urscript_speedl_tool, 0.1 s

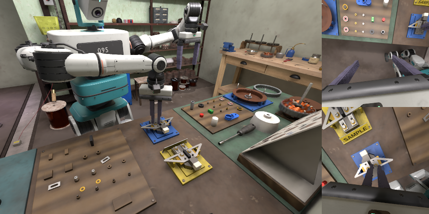R -13 402 543, 0 100 0, -100 0 10, 16. L 154 226 842, 0 100 0, -74 0 -68, 128. Base. Camera 444, 1 52 85, 100 -2 0

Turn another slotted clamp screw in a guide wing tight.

speedl(in_tool([0.003, 0.012, 0.001, 0.01, -0.01, -2.07]), a=5) # right
rq_move(224) # right
speedl(in_tool([0.000, 0.000, 0.000, 0.00, 0.00, 0.00]), a=5) # left
rq_move(0) # left
set_base([0.000, 0.000, 0.00])
